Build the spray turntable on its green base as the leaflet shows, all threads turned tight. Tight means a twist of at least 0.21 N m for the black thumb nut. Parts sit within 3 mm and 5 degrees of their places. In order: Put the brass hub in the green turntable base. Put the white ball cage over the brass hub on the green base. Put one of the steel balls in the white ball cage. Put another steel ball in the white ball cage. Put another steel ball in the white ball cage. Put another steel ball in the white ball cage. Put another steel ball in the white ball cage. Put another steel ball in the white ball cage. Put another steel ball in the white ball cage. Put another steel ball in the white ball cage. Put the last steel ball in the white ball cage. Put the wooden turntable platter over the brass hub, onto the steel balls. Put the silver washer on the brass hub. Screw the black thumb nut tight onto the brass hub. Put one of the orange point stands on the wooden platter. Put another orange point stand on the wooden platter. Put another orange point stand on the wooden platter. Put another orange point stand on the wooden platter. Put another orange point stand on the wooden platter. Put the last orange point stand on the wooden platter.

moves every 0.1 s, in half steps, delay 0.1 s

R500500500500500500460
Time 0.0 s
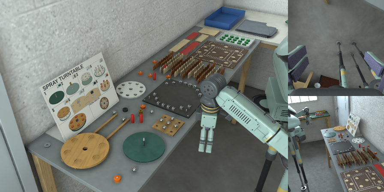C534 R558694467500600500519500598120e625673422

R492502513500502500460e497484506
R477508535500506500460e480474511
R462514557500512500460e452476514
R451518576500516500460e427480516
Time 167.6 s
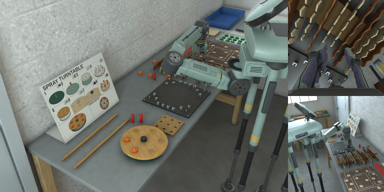C534 R579721669500600500600500504040e532679594

hold
R476500501500498500500
R449502503500494500500
R425504504500492500500e498508469
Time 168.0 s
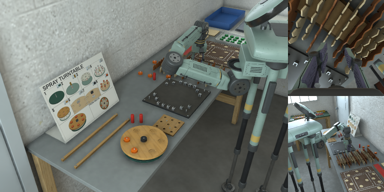C534 R575721669500600500600500505040e532680592

R409504504500490500500e506484458
R402502505500490500500e507480463
R400502505500490502500e501496474
R400502507500490502500e498508484
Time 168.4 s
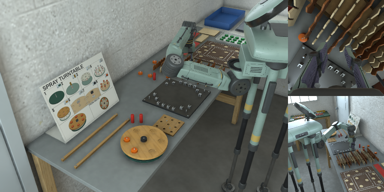C534 R552722671500600500599500513040e533679585

R400502507502488502500e497512492
R400504505500488502500e498508498
R398504505500490500500e498508502
R400504507500490500500e497508508
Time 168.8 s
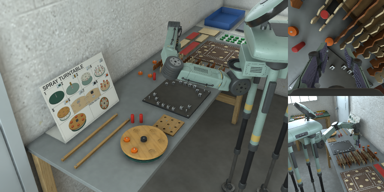C534 R534722672501600499598500521040e532681584

R402504507502490502500e496508514
R402506507502490502500e498506518
R408508506500490502500e499504520
R433514505500492502500
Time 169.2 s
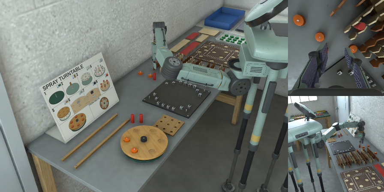C534 R512723673501600500596499528040e531683588

R459518505
R481512504500498502500
hold
hold
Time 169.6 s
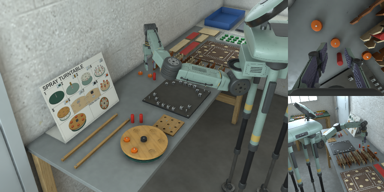C534 R504726673501600500595499531040e531684590

R502500500
R500504500
R500518502
R500534502
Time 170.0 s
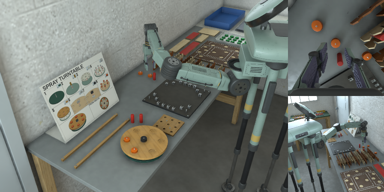C534 R504727673500600500595500531040e531685589

R500548500
R500552500
R500542500
R500528500e499508494
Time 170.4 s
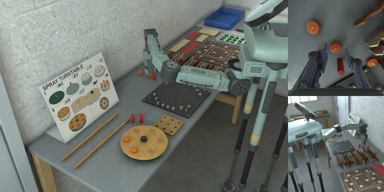C534 R504737674500600500595500531040e530691588

hold
R500502500
hold
hold
R500500500500500500460
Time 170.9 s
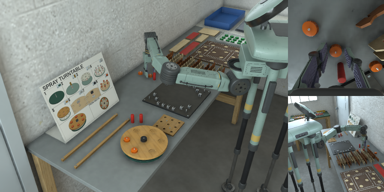C534 R504739673500600500595500531040e530691588

hold
hold
hold
hold
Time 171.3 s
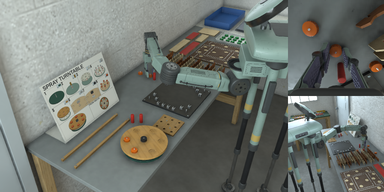C534 R504739673500600500595500531029e530691588

hold
hold
hold
R500474500
R500444498
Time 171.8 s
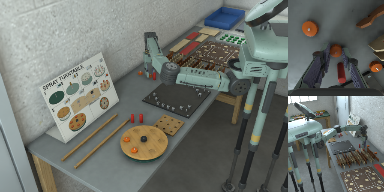C534 R504739673500600500595500531028e530690588

R502422486
R500420470e511458479
R500444437e511470445
R500472407500500500500e511490417
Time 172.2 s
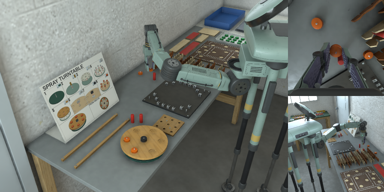C534 R504723669500600500595500531028e532682583

R500492391e518496397
R502500391e530476399
R502500391e535478402
R502500393e535496408
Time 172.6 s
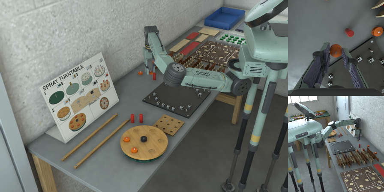C534 R505721646499600500595500531028e537679561

R500502391e536510410
R500502391e542510413
R502500391e545512417
R502498395e552494426
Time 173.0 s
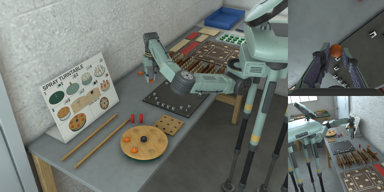C534 R505721622500600500595500531028e546681542

R500500393e564480426
R502500393e564488432
R502500393e559506437
R500500393e556514443
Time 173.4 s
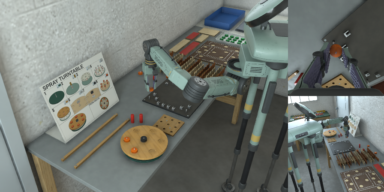C534 R506721599500600500595500531028e560680526

R500500395e557510449
R502500395500500500500e566484456
R502500393e568482461
R502500391e561498464
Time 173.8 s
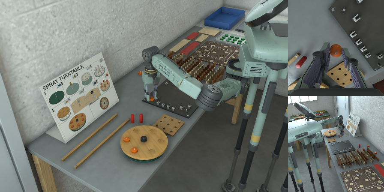C534 R506721576500600500595500531028e574679516

R500500391e553512467
R500500395e546514472
R502500395e545504478
R502502395e549486484
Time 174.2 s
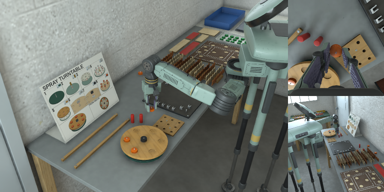C534 R506721552500600501595500531028e585681510

R502500391e546482488
R500498391e536496489
R500500391e528506490
R500502393e521510491
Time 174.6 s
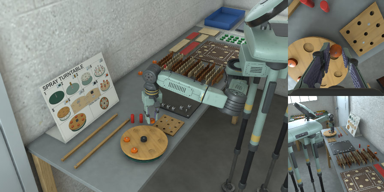C534 R507721529500600501595500531028e593680507

R502500395e513506494
R502502391e509506495
R502506395e504508497
R501512405e498510498
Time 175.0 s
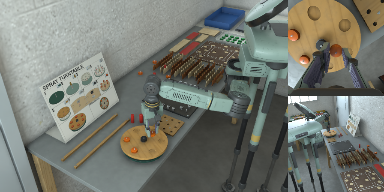C534 R507721505500600501595499531028e595682506

R499520431
R500526458
R498522484
R498516498
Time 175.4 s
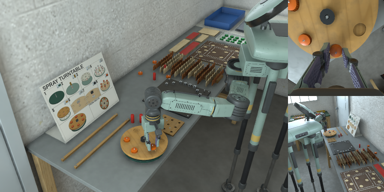C534 R507726492500600500595500531028e594685505

hold
hold
hold
R500502498
R500504498
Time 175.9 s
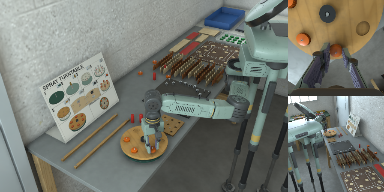C534 R507727492500600500595500531028e594686505

R500508498
R500510500
R500510500
R500508500
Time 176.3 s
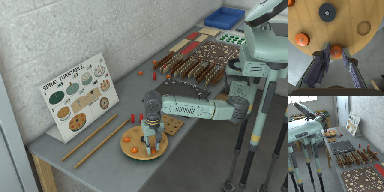C534 R507729492500600500595500531028e595687505

hold
hold
hold
R500500500500500500512
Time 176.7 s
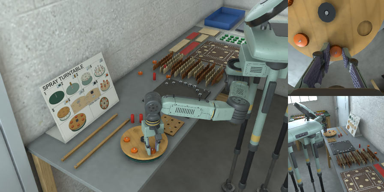C534 R507730492500600500595500531028e595687505

hold
hold
hold
hold
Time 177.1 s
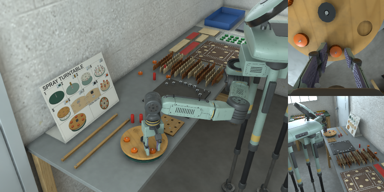C534 R507730492500600500595500531040e595687505

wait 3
R499476508
R497456522e497472508
R495460556e497472508
R490476589e497486506
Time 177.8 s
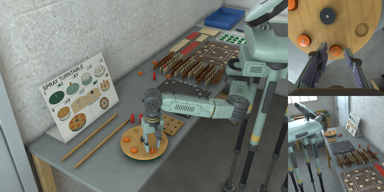C534 R507724495500600500595500531040e594683506

R488490607e491488507
R489498610e487492506
R489500610e483494508
R489502610e474494511
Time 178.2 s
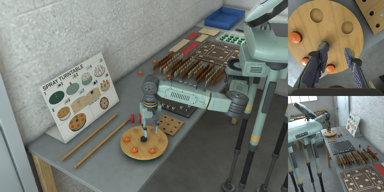C534 R505722518500600499595500531040e591681508

R489502612e472494512
R489500610e466492516
R490500608e461490519
R489500610e454490524
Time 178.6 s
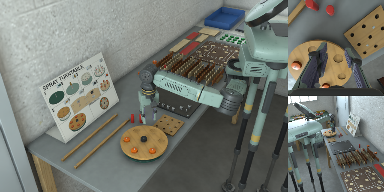C534 R502722542500600499595500531040e584679511

R488500607e454492526
R487500609e449490532
R489502610e447490535
R490502608e446490539
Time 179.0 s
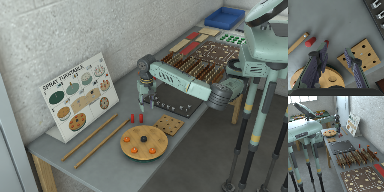C534 R500722566500600500595500531040e573676518

R490500608e444490545
R489500612e443488551
R490500608e444490553
R489500610e444492559
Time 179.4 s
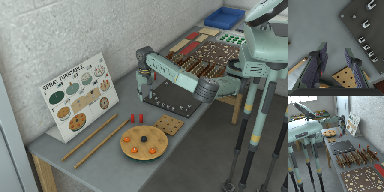C534 R497722589500600500595500531040e560674529

R488502607e445494563
R488502607e446494570
R490500608e450494572
R489500610e451496578
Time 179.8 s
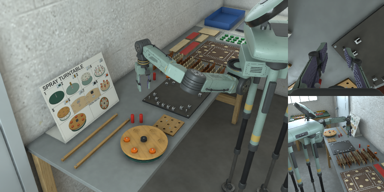C534 R495723613500600500595500531040e548672544

R489500610e455498583
R490502606e461500584
R489500610e463502592
R488500607e469504593
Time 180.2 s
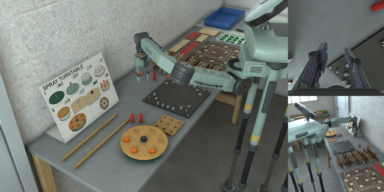C534 R493723637500600500595500531040e539672564

R490500608e473506597
R489502610e476510602
R490504608e484510603
R490510606e490512604
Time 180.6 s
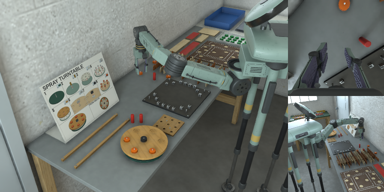C534 R490723661501600500595499531040e534674586

R489524597e495518596
R491540582
R493548550
R495546522
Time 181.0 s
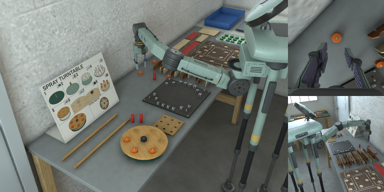C534 R488729680501600500595499531040e533679603

R497528506
R500510502
hold
R500500498
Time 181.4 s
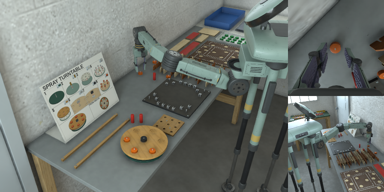C534 R488734682500600500595500531040e533681604

hold
R500502500
R498512500
R498524498
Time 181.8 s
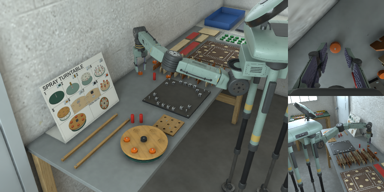C534 R488734682500600501595500531040e532682603

R498526498
R500520498
R500512500
R500504500
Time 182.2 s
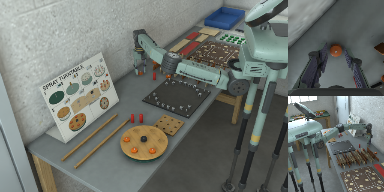C534 R488739681500600500595500531040e532684602

hold
R500498500500500500460
hold
R500500500
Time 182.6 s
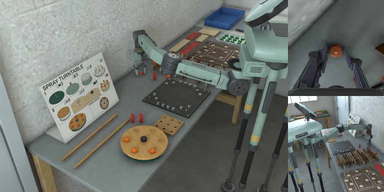C534 R488739681500600500595500531032e532684602

hold
hold
hold
hold
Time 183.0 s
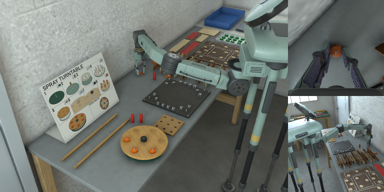C534 R488739681500600500595500531028e532684602

hold
R500472500e505480505
R501444496
R505424476
R509422451
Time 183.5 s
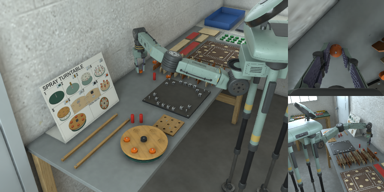C534 R488729679500600500595500531028e533679601

R512444423e506462428
R515472403e509468402
R518492393
R518498393
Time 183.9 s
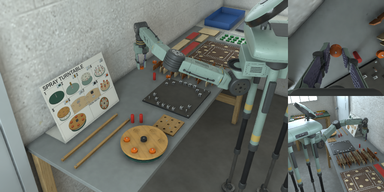C534 R491721660499600501595501531028e535672581

R519500390e522492396
R519502390e530492399
R519502391e533496406
R518500393e538498408
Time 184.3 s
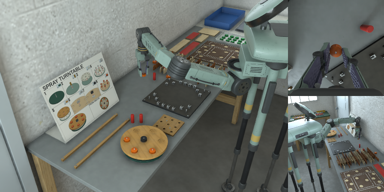C534 R495721639499600501595501531028e541671559

R518500393e542500413
R519500391e548504414
R519502391e551506420
R519502390e555508423
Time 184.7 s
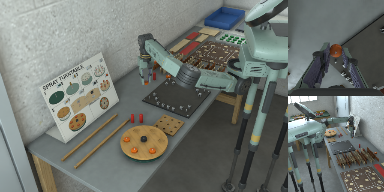C534 R499721616499600501595500531028e552671540

R519500391e558508427
R518500393e559510433
R518500393e563512438
R519500391e564512442
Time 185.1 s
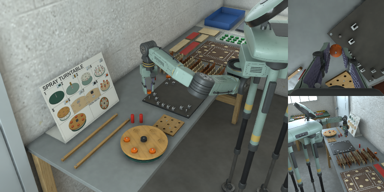C534 R503721593500600500595500531028e565674524

R518500393e563512448
R516500393e563514454
R517502391e564514458
R518500393e561514464
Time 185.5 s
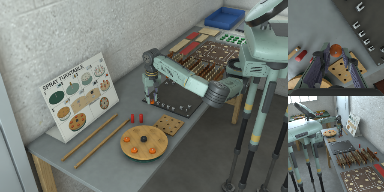C534 R507721569500600501595500531028e580677514

R518500393e561514468
R518500393e558516471
R518500395e554512477
R519500391e553514479
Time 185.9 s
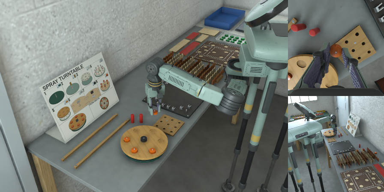C534 R511721546500600500595500531028e593680507

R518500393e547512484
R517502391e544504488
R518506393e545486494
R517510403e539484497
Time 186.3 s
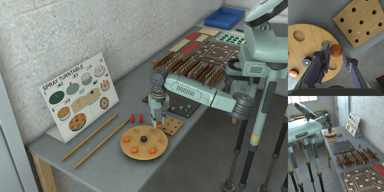C534 R515721522500600501595499531028e602681505

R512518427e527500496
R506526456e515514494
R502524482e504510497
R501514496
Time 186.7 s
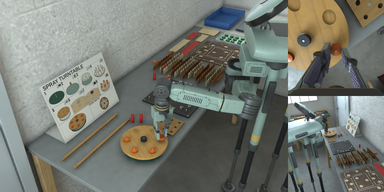C534 R518726508500600500595500531006e606682504

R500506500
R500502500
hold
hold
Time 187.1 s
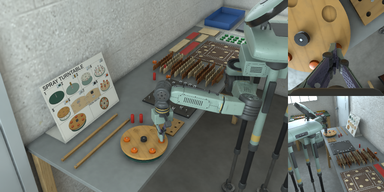C534 R518727508500600500595500531000e606682504

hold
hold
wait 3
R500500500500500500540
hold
